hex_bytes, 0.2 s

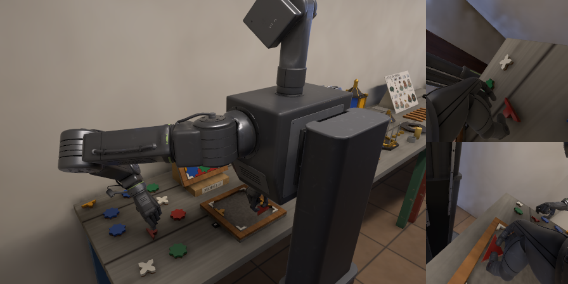R 166 644 830, 14 98 -17, -79 1 -62, 6, tips 15 25 91, 15 50 92, 5 38 53, -9 35 47, -18 35 42. L -208 652 762, 16 98 13, -59 -1 81, 17, tips 14 -19 90, 14 -60 91, 5 -37 62, -8 -34 55, -18 -32 50. Base. Camera 695, 0 41 91, 100 0 0

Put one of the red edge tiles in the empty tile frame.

8018FC82A7EE804837FFF800800800800800800800800800800800800800800800802803805800800800C97800800800800800800800800800800800800800800800800800800
